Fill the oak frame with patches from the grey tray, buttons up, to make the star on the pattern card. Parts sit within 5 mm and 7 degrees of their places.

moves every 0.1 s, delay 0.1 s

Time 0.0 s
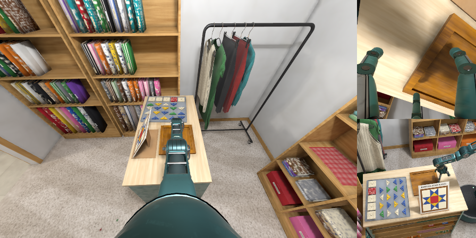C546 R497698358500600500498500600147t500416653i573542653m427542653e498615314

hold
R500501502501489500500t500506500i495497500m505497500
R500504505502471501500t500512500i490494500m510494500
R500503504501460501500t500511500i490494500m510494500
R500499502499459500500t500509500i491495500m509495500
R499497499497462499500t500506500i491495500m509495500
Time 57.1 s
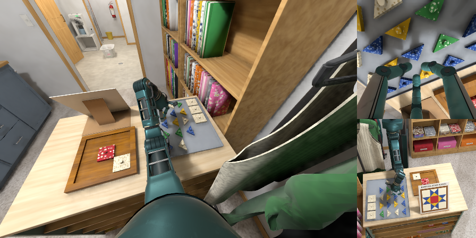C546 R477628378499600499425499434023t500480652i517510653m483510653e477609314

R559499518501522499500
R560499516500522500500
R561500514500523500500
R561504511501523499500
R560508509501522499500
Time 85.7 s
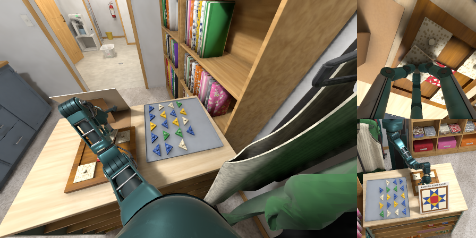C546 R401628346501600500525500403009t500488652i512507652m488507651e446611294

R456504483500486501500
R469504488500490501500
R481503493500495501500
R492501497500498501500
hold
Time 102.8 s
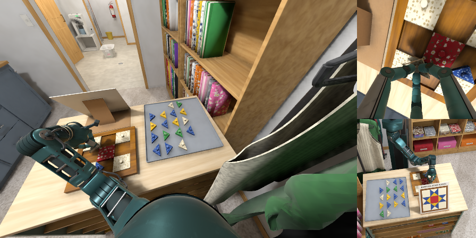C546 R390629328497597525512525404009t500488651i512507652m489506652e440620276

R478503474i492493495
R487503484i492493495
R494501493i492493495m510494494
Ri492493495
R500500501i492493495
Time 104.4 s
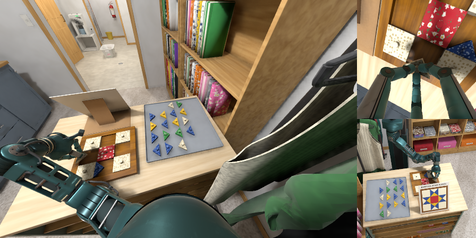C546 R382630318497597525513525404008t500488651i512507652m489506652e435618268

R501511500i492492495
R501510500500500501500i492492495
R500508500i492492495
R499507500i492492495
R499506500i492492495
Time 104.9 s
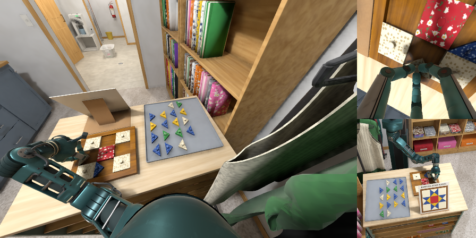C546 R382635319495597524513525404008t500488651i512507652m489506652e437621268

R499505499i492492495
R500503499i492492495
R500501500i492492494
Ri492492494
Ri492492495
Ri492492495m509494494
Rt500502499i496496497m505497497
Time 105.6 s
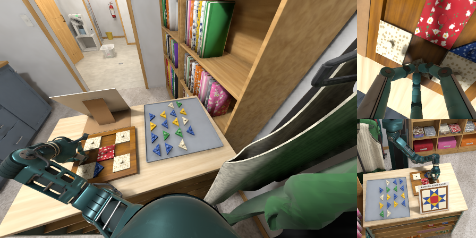C546 R382636318495597524513525404010t500487651i512507652m488507652e438622267

R500501500t500499500i499500500m501500500
Ri501500500m499500500
Rt500498500i501501500m499501500
R500499500t500498500i502501500m498501500
R500496500t500497500i503502500m498501500
R501490501500501500500t500496500i504502500m496502500
R502485502500503500500t500496500i502501500
R507484507500505500500t500497501i502501501
R515485514500507500500t500498501
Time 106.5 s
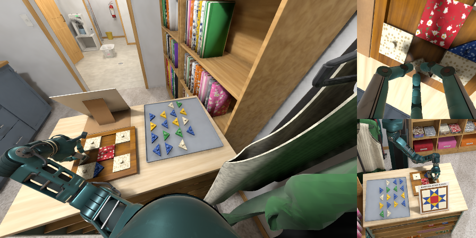C546 R382633319496597524511525404019t500482651i516509652m484509652e436620268

R522488520501508500500m499501501
R525492522501508499500t500499500
R527495524500510499500
R530497526500512499500t500499500
R532499528500513498500
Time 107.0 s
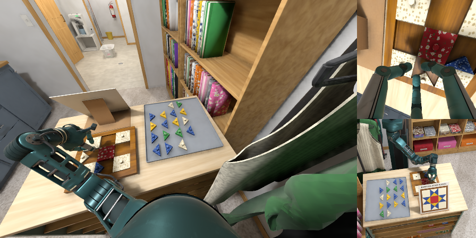C546 R393627329500597525497525403023t500480652i517510653m482510653e438618274

R534501531500514498500
R536500534499516499500
R537500536499518499500
R539499538499521500500
R541499540499523502500
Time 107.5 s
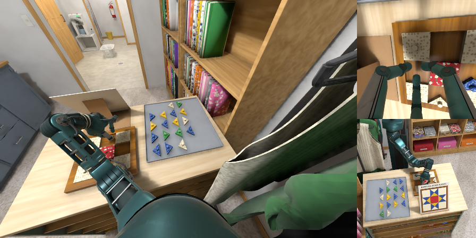C546 R412627346509597523470524408023t500480652i517510653m482510653e443616285

R542497542499526504500
R543497543500528507500
R544495545501531510500
R544494546502534512500
R543492547504536514500
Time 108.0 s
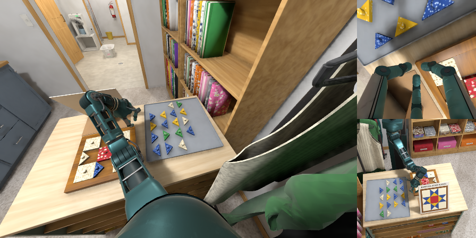C546 R435626368508598516427517434023t500480652i517510653m482510653e452607303

R541493547506538516500
R537493544508540516500
R533493541509540516500
R529492535510540517500
R526492530510540518500
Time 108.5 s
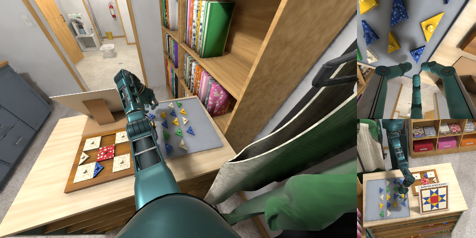C546 R455622393495596526400495499023t500480652i517510653m482510653e466586320

R522491525509540520500
R518491521508540521500
R514493518508540522500
R511494515507539523500
R508496511504539523500
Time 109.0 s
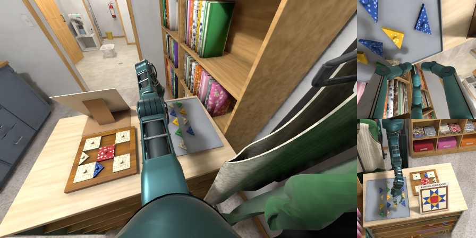C546 R466618406488587548433457561023t500480652i517510653m482510653e477570326

R506497508500539523500
R506499503497540523500
R506501497493540523500
R507504492489539522500
R508505488486538521500
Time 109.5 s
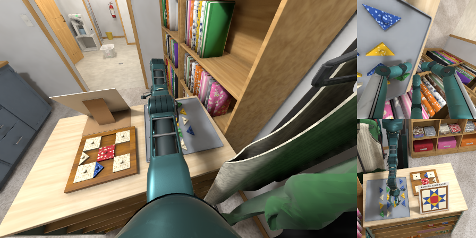C546 R470617409492583555512446583023t500480652i517510653m482510653e486569328

R510507486483537520500
R511508487482537519500
R512508491483538518500
R512510495483539518500
R513509500485539517500
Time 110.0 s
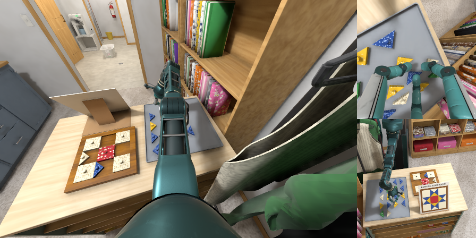C546 R475621403492594533579485560023t500480652i517510653m482510653e496572329

R513508506486540515500
R512508512488542513500
R511506516490543511500
R510509519492543509500
R508511523494544506500
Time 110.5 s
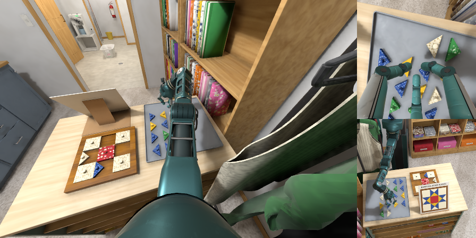C546 R481625406485597518598517488023t500480652i517510653m482510653e503578328

R507514524495545504500
R506515524498545502500
R505516523500546502500
R504516523502549505500
R503512518504539506500
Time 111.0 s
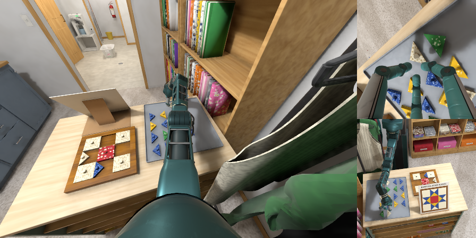C546 R486632418492598519554521419023t500480652i517510653m482510653e500586327

R501505509503519503500
hold
R500500500501500499500
R500501500
hold
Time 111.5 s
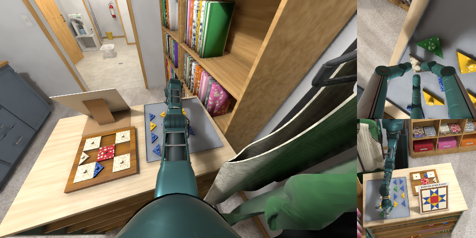C546 R486635423494597525521526406023t500480652i517510653m482510653e496589326

hold
R500507500t500504501i495497500m505497500
R500513500
R500511500t500505500i495497500m505497500
R500505500t500506500i496497500m504497500
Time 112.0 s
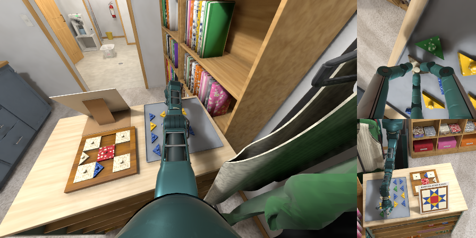C546 R486638423494597525522526406017t500482653i514508653m486508653e496590326

Rt500504498i496498498m504498498
R500504500t500506497i492495495m508495495
R500500500t500509494i487492491m513492491
R500494499i486492492m514492492
R498485498500499500500
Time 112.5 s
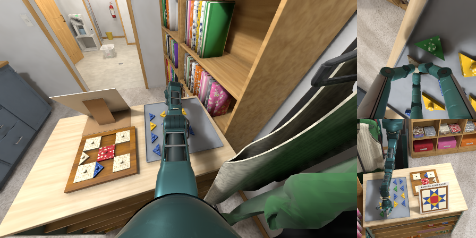C546 R486639423494597525522526406008t500488651i511507652m489506652e496590326

R494479494500496500500t500505498i486492492m513492492
R485478486500490500500
R477482477501483500500
R469489465501476500500m514493492
R465495456500472501500
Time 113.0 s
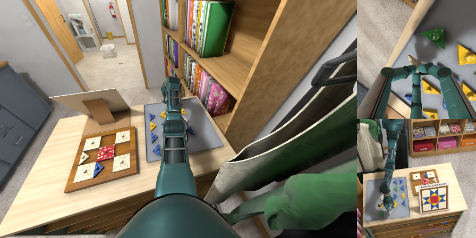C546 R480629417490596525535527410006t500490650i511506652m489506652e495597323

R463499451500471501500i486493492
R464500449500471501500t500504498
R465500448500471501500i486493491m514493491
R465500449499472501500i486493491m514493491
R464501450499473501500i485493491m515493491
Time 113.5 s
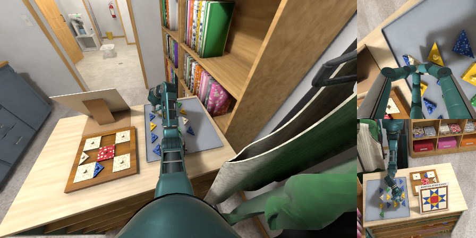C546 R461628391478596519574529440006t500490650i511506652m489506652e492614315

R462501451499473501500i486493492m514493492
R459500452499474502500i485493492m514494492
R455500455499476502500i485493492m514494492
R452500460499477501500i485494491m515494491
R448500466499477501500t500503498i485494491m515494491
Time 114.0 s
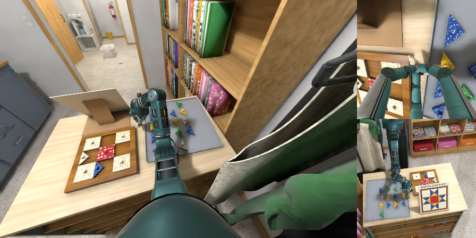C546 R440628365470595507593531480006t500490650i511506652m489506651e485621308

R444501472499478501500i485494491m515494491
R442502479499480501500i485494491m515494491
R446503487499482501500i485494491m515494491
R453503493500485501500i485494491m515494491
R466503497500490501500i485494491m515494491
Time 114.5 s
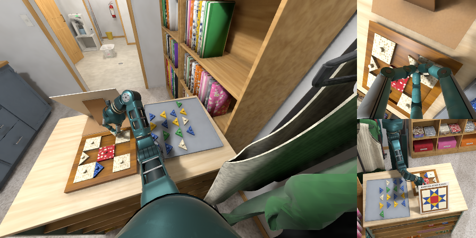C546 R411629352469595494593531517006t500490650i511506651m489506651e469615308

R479502499500495501500i485494491m515494491
R491501500500498501500i485494491m515494491
Ri485494491m515495491
Ri485494491m515495491
Rt500503499i485494491m515495491
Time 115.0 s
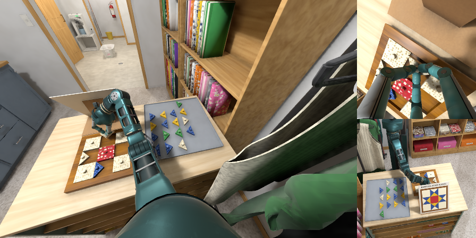C546 R400630351469595491591532526006t500490650i511506651m489506651e463609308

Ri485494491m515495491
R500505500500499500500i484495491m515495491
R500511500499499499500i484495491m515495491
R500511500i484495491m515495491
R499509501i484495491m516495491
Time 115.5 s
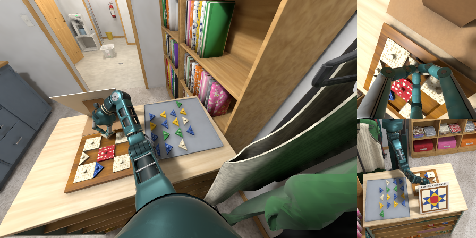C546 R401632351470595490591532527006t500490650i511506651m489506651e463610308

R500508501i484495491m516495492
R500507501i484495491m516495492
R500505501i484495491m516495492
R500503500i484495491m516495491
R500502500i484495491m516495491
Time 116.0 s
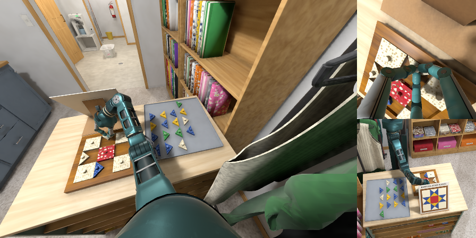C546 R400636351470595490591532527006t500490650i511506651m489506651e463610308

Ri484495491m516495491
Rt500502499i484495491m516495491
Ri484495491m517495491
Ri487496493m513496493
R500501500t500501500i496499498m504499498
Rt500499500i501500500m499500500
Rm499501500
R500500500t500497500i501501500m499501500
R500497500i502501500m498501500
